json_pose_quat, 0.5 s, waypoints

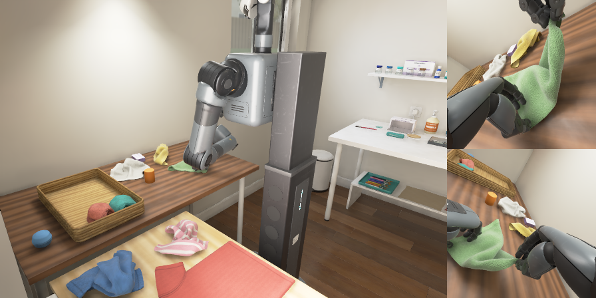R 505 -123 873, 1 2 -100, 66 75 2, 1, tips 16 41 122, 24 58 124, 6 60 124, -13 53 121. L 397 -17 767, -1 -1 -100, -85 -53 1, 30, tips 16 -23 123, 26 -70 124, 6 -70 124, -15 -70 121. Base. Camera -560 910 1378, 61 -70 -36, -75 -66 2
{"right": {"position": [0.505, -0.123, 0.873], "rotation": [0.001, -0.352, -0.936, -0.011], "gripper": 0.001, "thumb": [0.016, 0.041, 0.122], "index": [0.024, 0.058, 0.124], "middle": [0.006, 0.060, 0.124], "ring": [-0.013, 0.053, 0.121]}, "left": {"position": [0.397, -0.017, 0.767], "rotation": [0.006, 0.874, -0.485, -0.002], "gripper": 0.030, "thumb": [0.016, -0.023, 0.123], "index": [0.026, -0.070, 0.124], "middle": [0.006, -0.070, 0.124], "ring": [-0.015, -0.070, 0.121]}, "base": [0.000, 0.000, 0.000]}

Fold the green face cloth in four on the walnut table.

{"right": {"position": [0.505, -0.123, 0.872], "rotation": [0.000, -0.351, -0.936, -0.012], "gripper": 0.000, "thumb": [0.019, 0.051, 0.117], "index": [0.024, 0.050, 0.121], "middle": [0.006, 0.056, 0.122]}, "left": {"position": [0.397, -0.017, 0.762], "rotation": [0.002, 0.874, -0.486, 0.001], "gripper": 0.031, "middle": [0.006, -0.070, 0.125]}, "base": [0.000, 0.000, -0.001]}
